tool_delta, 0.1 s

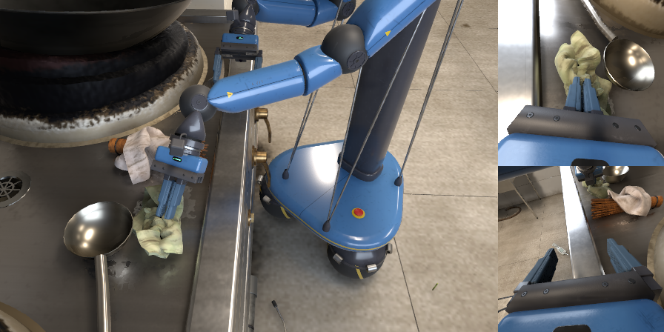R -36 541 844, -11 50 -86, -99 0 12, 94. L -167 597 459, -29 68 -67, -94 -9 32, 8. Camera 1379, 0 71 70, 100 0 0

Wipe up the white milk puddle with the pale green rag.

R500500501 L503494511501499500497
